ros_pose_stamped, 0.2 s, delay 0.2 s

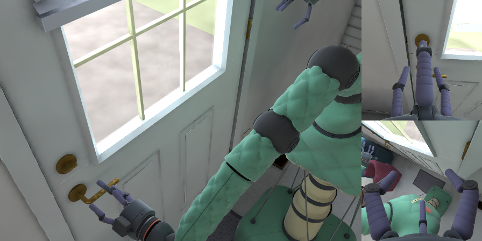R 358 -51 1209, 39 63 -67, 82 -56 -5, 102. L 361 787 1036, 100 8 4, 6 -88 47, 70. Camera -117 1009 1769, 48 -53 -70, -74 -67 0
right_pose: {position: {x: 0.3583, y: -0.0511, z: 1.2092}, orientation: {x: -0.813, y: -0.416, z: -0.348, w: 0.211}}
right_gripper: {position: 0.1019}
left_pose: {position: {x: 0.3609, y: 0.7874, z: 1.0361}, orientation: {x: 0.666, y: 0.197, z: 0.704, w: 0.146}}
left_gripper: {position: 0.0704}

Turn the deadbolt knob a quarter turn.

right_pose: {position: {x: 0.3585, y: -0.0509, z: 1.2092}, orientation: {x: -0.813, y: -0.416, z: -0.349, w: 0.211}}
left_pose: {position: {x: 0.3579, y: 0.7866, z: 1.0360}, orientation: {x: 0.666, y: 0.196, z: 0.704, w: 0.147}}
